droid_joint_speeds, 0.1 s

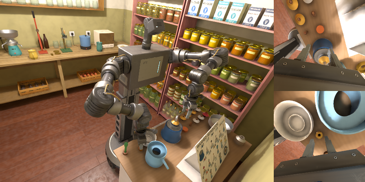R joints 93 43 -120 121 -58 -13 -81, 426 -267 915, 4 9 -99, 90 -43 0, 35. L joints 110 12 -113 112 -66 11 67, 459 92 1044, 0 0 -100, 84 -54 1, 59. Torso joints 814. Base. Camera 817 -680 1685, -64 54 -55, 59 80 11

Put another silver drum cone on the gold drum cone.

[0.00, -0.02, 0.00, 0.00, -0.01, 0.00, 0.02, 0.68, -0.15, 0.50, -0.27, 0.17, 0.10, -0.31, -0.39, 0.46, 0.000, 0.000, 0.000, 0.00]
